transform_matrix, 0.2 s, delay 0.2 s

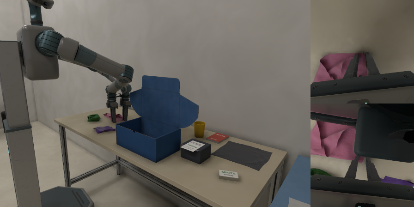R 528 9 14, 6 5 -100, -14 -99 -6, 26. L 623 -5 14, -4 7 -100, -14 -99 -6, 26. Base. Camera -203 -1446 528, 61 76 -23, 78 -62 0
right matrix: 0.988 -0.143 0.063 0.528 -0.146 -0.988 0.052 0.009 0.055 -0.060 -0.997 0.014; gripper: 0.026
left matrix: 0.989 -0.141 -0.037 0.623 -0.138 -0.988 0.069 -0.005 -0.046 -0.063 -0.997 0.014; gripper: 0.026
base: 0.000 0.000 0.000

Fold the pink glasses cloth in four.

right matrix: 0.988 -0.143 0.062 0.529 -0.148 -0.986 0.072 0.015 0.050 -0.080 -0.995 0.012; gripper: 0.020
left matrix: 0.989 -0.141 -0.037 0.623 -0.138 -0.986 0.091 0.001 -0.049 -0.085 -0.995 0.012; gripper: 0.021
base: 0.000 0.000 0.001
